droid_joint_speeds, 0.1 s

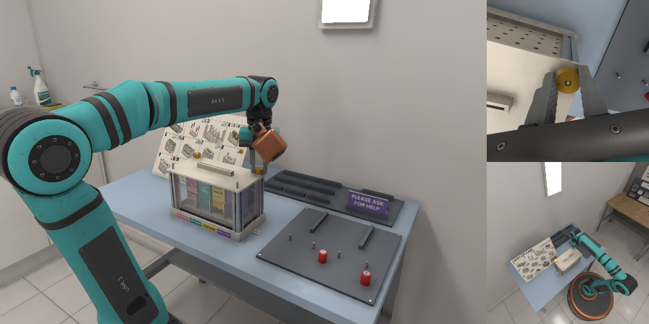R joints 16 -20 114 0 86 146, 433 -110 1001, 0 0 -100, 31 -95 0, 24. Base. Camera -402 -427 1377, 85 37 -37, 40 -92 -1

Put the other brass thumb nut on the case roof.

[-0.04, -0.01, 0.01, -0.07, -0.04, 0.14, 1.00, 0.000, 0.000, 0.00]
